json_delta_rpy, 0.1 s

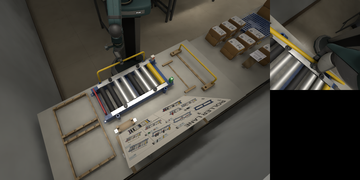R 546 -30 164, 53 29 -80, -69 -39 -61, 0, tips 16 41 122, 20 52 125, 5 53 124. Base. Camera 1121 65 902, -44 -1 -90, 3 100 -3

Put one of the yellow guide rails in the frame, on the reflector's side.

{"arm": {"position": {"x": -0.1, "y": 0.3, "z": -1.3}}}
